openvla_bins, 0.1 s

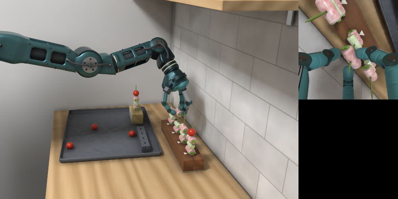R 114 39 1185, 18 90 39, -62 -20 76, 30, tips 0 -23 152, 20 11 152, -20 12 152. Base. Camera 587, 1 -94 -35

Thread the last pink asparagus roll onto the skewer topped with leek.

129 133 130 128 128 128 43 128 128 128 128 128 128 129 128 128 128 128 128
